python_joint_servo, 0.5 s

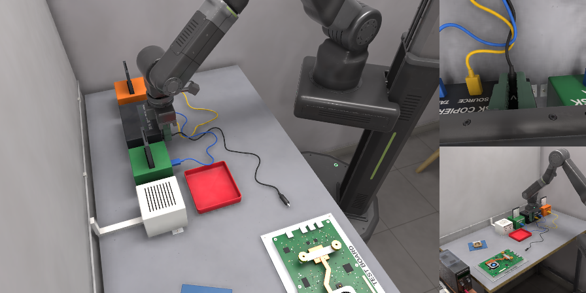R joints -45 56 76 0 47 10, 506 350 42, 1 1 -100, -57 82 0, 11. Torso joints 460. Base. Camera 181 957 684, 19 -67 -72, -96 -26 -1
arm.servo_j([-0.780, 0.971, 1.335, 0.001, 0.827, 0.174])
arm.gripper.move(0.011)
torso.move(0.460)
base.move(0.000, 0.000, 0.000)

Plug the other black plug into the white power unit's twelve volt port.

arm.servo_j([-0.781, 0.950, 1.343, 0.000, 0.836, 0.177])
arm.gripper.move(0.025)
